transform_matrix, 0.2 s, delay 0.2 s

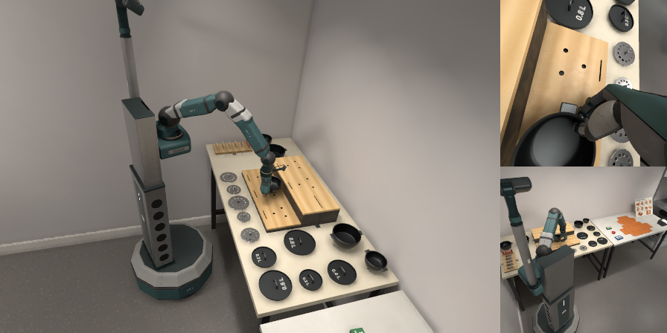R 434 -428 76, 47 38 -80, -63 -50 -60, 1, tips 17 37 124, 24 54 125, 7 52 125. Base. Camera -432 -1439 1151, 48 67 -57, 84 -54 7
matrix: 0.625 -0.626 0.466 0.434 -0.780 -0.496 0.381 -0.428 -0.007 -0.602 -0.799 0.076; gripper: 0.001; thumb: 0.017 0.037 0.124; index: 0.024 0.054 0.125; middle: 0.007 0.052 0.125
base: 0.000 0.000 0.000

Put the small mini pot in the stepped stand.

matrix: 0.656 -0.602 0.455 0.434 -0.755 -0.525 0.394 -0.428 0.002 -0.602 -0.799 0.074; gripper: 0.000; thumb: 0.016 0.045 0.121; index: 0.022 0.047 0.123; middle: 0.006 0.042 0.120
